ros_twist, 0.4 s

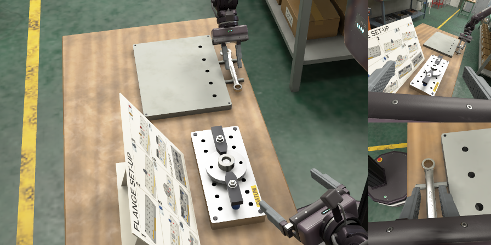R 260 -446 28, 16 68 -72, 97 -24 0, 29. L 491 271 340, 11 -95 -28, -98 -15 13, 110. Base. Camera 901 826 1208, -24 -66 -71, -93 38 -4

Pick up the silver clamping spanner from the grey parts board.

right_twist: {linear: {x: 0.004, y: 0.010, z: -0.064}, angular: {x: 0.00, y: 0.00, z: 0.00}}
right_gripper: {position: 0.029}
left_twist: {linear: {x: 0.000, y: 0.000, z: 0.000}, angular: {x: 0.00, y: 0.00, z: 0.00}}
left_gripper: {position: 0.110}
cmd_vel: {linear: {x: 0.000, y: 0.000}, angular: {z: 0.000}}
